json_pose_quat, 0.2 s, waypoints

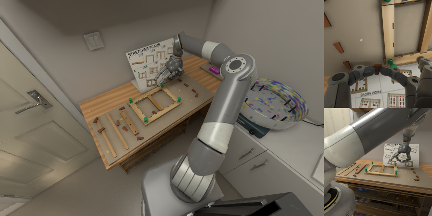R 690 -191 101, 11 12 -99, -9 99 11, 12, tips 0 -20 158, 30 108 169, 0 15 160, -30 108 169. Camera 11 130 691, 59 -22 -78, -35 -94 0
{"arm": {"position": [0.690, -0.191, 0.101], "rotation": [0.059, -0.043, 0.996, 0.056], "gripper": 0.012, "thumb": [0.000, -0.020, 0.158], "index": [0.030, 0.108, 0.169], "middle": [0.000, 0.015, 0.160], "ring": [-0.030, 0.108, 0.169]}}

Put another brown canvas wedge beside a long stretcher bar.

{"arm": {"position": [0.669, -0.142, 0.101], "rotation": [0.035, -0.072, 0.995, 0.063], "gripper": 0.000, "thumb": [0.000, -0.017, 0.157], "middle": [0.000, 0.011, 0.158], "ring": [-0.030, 0.109, 0.168]}}
